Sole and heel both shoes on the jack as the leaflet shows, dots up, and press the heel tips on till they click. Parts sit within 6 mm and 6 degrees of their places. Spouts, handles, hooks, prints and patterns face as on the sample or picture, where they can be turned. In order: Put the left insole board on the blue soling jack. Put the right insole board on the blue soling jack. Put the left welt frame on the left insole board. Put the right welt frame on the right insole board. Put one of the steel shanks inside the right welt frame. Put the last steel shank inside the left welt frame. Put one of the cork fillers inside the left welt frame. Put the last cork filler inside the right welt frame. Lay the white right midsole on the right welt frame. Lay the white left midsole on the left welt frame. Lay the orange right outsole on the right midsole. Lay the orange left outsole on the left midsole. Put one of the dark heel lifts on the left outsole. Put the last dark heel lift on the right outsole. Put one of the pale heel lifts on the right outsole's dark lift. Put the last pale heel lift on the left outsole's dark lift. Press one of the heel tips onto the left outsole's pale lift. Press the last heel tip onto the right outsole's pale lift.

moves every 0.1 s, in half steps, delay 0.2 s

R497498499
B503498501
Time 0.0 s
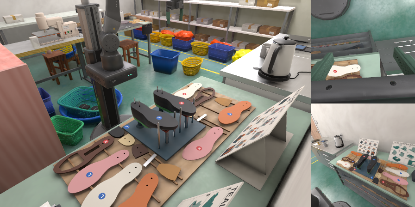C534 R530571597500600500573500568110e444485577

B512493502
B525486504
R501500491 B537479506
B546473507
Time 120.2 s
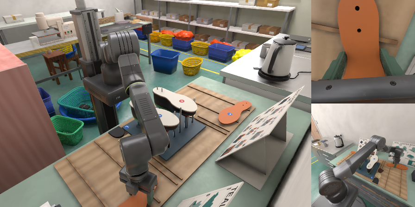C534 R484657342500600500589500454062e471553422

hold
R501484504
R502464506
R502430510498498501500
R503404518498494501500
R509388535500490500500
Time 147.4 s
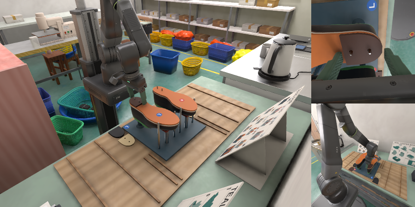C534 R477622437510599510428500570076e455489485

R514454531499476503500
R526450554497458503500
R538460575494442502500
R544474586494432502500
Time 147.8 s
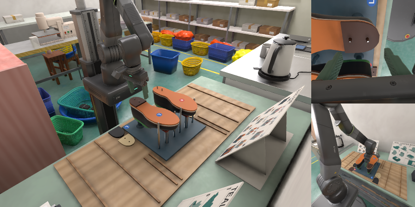C534 R480613444507599511417499556076e452486494

R548490591494426502500
R548504591494424500500
R550518590495424498500
R549530588495426498500
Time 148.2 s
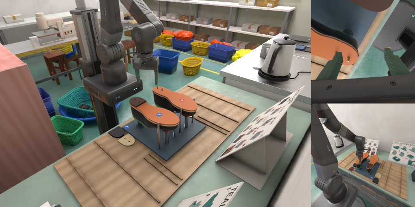C534 R490610462500600507400499507076e450484506

R549548588495428498500
R548564584495430498500
R544582575497438497500
R538596565499446496500
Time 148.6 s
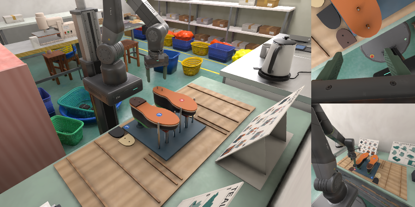C534 R501620481498600502411499455076e459485509

R527606547499460496500
R516604530499476496500
R506580515501488497500
R501552504
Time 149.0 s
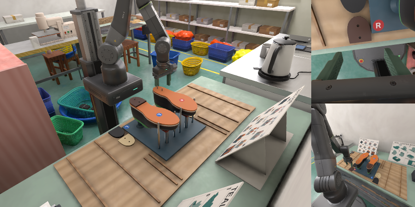C534 R507641491499600500429499430076e485495511

R498524501
hold
hold
hold
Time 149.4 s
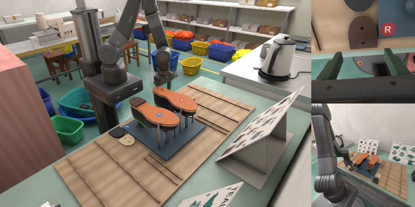C534 R507648492500600500430500428076e493500510

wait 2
R499520498500500500495
R498540501
R498550501
R498546501
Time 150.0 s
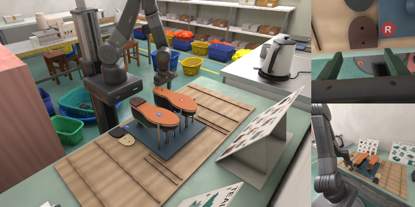C534 R507651492500600500430500429076e498503509

R499530498
R500514500
hold
hold
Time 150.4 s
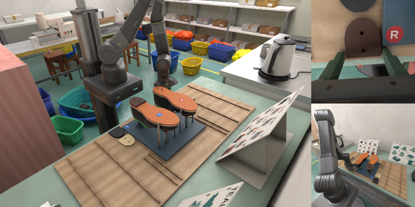C534 R508659492500600500430500429071e506509508

hold
R497500499
hold
R497498499500500500497
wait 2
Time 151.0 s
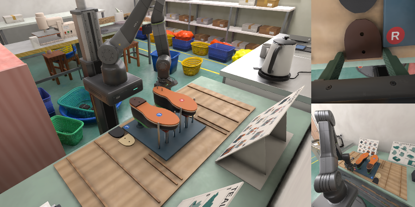C534 R507659492500600500430500429071e506509508

R498500501
R498500501499500498497
hold
R498498501500500500497
hold
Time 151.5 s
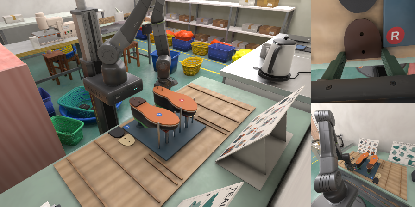C534 R507659492500600500430500428065e506510508

R500500500500500500497
hold
hold
hold
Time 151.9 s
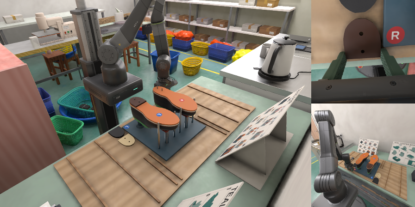C534 R507659492500600500430500428062e506510509

hold
hold
R497500499
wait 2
R497484499
R497466499
R497436497500504500500
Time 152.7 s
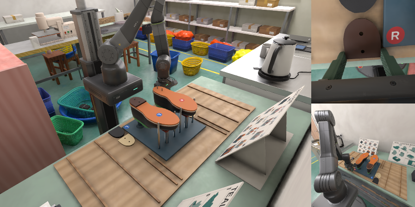C534 R507658492500600500430500428062e505508508

R497408497500508500500
R496388495500514500500
R496380491500524500500
R499378486500538500500
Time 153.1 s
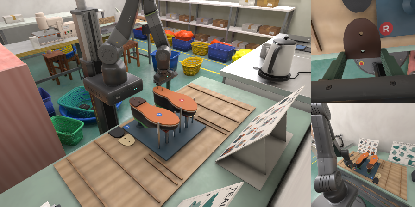C534 R507640491500600500426500433062e484494510

R498382479500550500500
R499398475500562500500
R498416473501570502500
R499438470501574502500
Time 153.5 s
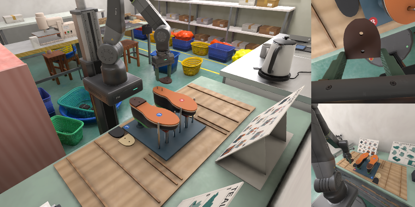C534 R507616487501600500407501462062e456484513

R499454470500576500500
R499468470500576500500
R497476471501576502500
R499484470501574502500
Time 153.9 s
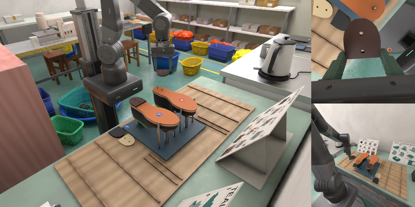C534 R507605481501600500401500517062e447483513

R499492470498574501500
R499498470498576501500
R498502473500576500500
R497506471500574500500
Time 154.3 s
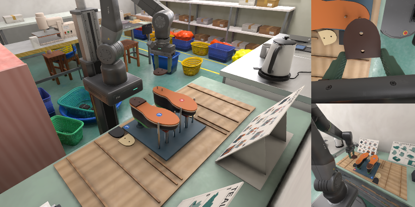C534 R506603475500600500426500567062e448483512

R499508470500574500500
R499512470500574500500
R499516470498574501500
R497518471498576501500
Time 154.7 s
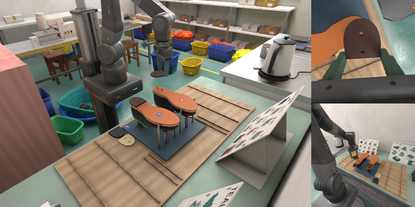C534 R506605469500600501472500596062e452483509

R498520473500576500500
R498522473499574498500
R497524471499574498500
R497522475500568500500
